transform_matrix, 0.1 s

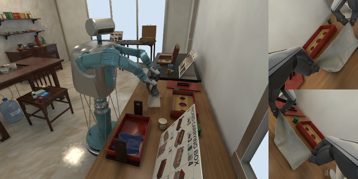R 523 -102 139, 0 0 -100, 98 21 0, 0, tips 13 40 124, 21 46 124, 5 49 126. L 523 107 140, 0 0 -100, -98 20 0, 0, tips 16 -40 124, 17 -51 125, 4 -45 124. Base. Camera 661 -1033 664, -25 85 -47, 96 27 -3
right matrix: -0.213 0.977 0.000 0.523 0.977 0.213 0.003 -0.102 0.003 0.001 -1.000 0.139; gripper: 0.000; thumb: 0.013 0.040 0.124; index: 0.021 0.046 0.124; middle: 0.005 0.049 0.126
left matrix: -0.202 -0.979 0.002 0.523 -0.979 0.202 -0.002 0.107 0.002 -0.002 -1.000 0.140; gripper: 0.000; thumb: 0.016 -0.040 0.124; index: 0.017 -0.051 0.125; middle: 0.004 -0.045 0.124
base: 0.000 0.000 0.000

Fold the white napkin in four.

right matrix: -0.212 0.977 -0.003 0.492 0.977 0.212 0.004 -0.103 0.004 -0.002 -1.000 0.105; thumb: 0.018 0.062 0.116; index: 0.019 0.034 0.118; middle: 0.005 0.041 0.121
left matrix: -0.203 -0.979 -0.001 0.493 -0.979 0.203 -0.002 0.107 0.002 0.001 -1.000 0.107; thumb: 0.017 -0.061 0.116; index: 0.020 -0.035 0.119; middle: 0.005 -0.040 0.122
